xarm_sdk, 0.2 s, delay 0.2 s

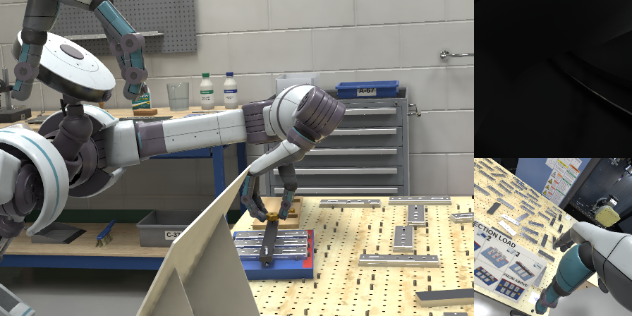R 561 -810 443, 0 0 -100, 100 0 0, 119, tips 21 -14 152, 30 130 154, 6 130 155. L 634 -22 73, 0 -1 -100, 100 8 0, 23, tips 22 -34 154, 34 -77 154, 9 -78 155. Camera 944 -1650 521, -22 96 -19, 97 22 -6
right.set_servo_cartesian([561.0, -810.0, 443.4, 180.0, 0.0, 90.0])
right.set_gripper_position(850)
right.move_thumb(21.3, -13.6, 151.9)
right.move_index(29.9, 129.6, 153.6)
right.move_middle(5.8, 130.3, 154.5)
left.set_servo_cartesian([634.3, -21.9, 73.3, -180.0, 0.4, 94.4])
left.set_gripper_position(164)
left.move_thumb(21.6, -34.1, 153.6)
left.move_index(34.4, -76.6, 154.5)
left.move_middle(9.1, -78.4, 154.9)

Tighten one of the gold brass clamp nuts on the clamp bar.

right.set_servo_cartesian([561.1, -809.5, 443.7, 180.0, 0.0, 89.9])
right.move_thumb(21.2, -13.5, 151.9)
right.move_index(30.0, 129.5, 153.6)
right.move_middle(5.7, 130.2, 154.5)
left.set_servo_cartesian([633.5, -21.2, 72.8, -180.2, 0.3, 122.7])
left.set_gripper_position(231)
left.move_thumb(22.4, -29.0, 153.1)
left.move_index(34.4, -84.1, 154.4)
left.move_middle(9.2, -85.6, 154.4)
